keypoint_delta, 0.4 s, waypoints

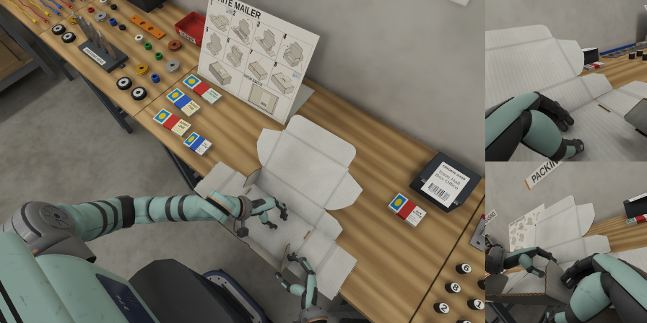R 45 793 106, -72 34 60, 64 0 77, 40, tips 13 14 104, 18 66 105, 3 66 105. L 37 810 232, 46 81 -36, -72 11 -68, 23, tips 13 -21 105, 18 -57 105, 3 -57 105. Base. Camera 1678, -7 88 47, 100 8 0

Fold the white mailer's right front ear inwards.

R490501515514500517484500481t500512500i500487500m500487500 L501512501493500494500501500t500500500i500500500m497495504 B500500500
